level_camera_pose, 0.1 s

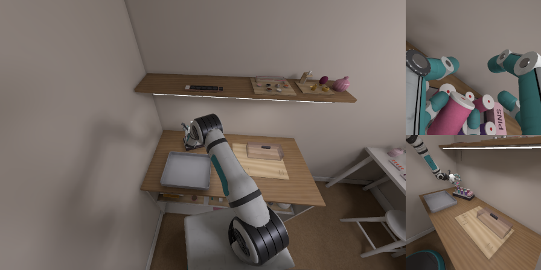R -84 805 824, -2 39 92, 96 28 -10, 66, tips 0 -40 147, 39 -13 147, 24 33 147, -24 33 147, -39 -13 147. Base. Camera 1822, 0 73 68, 100 0 0
R479701456498539592596528490066t500500500i500500500m500500500r500500500l500500500 B500500500

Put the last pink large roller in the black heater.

R471704459496534594595529493063r499494499l502506499
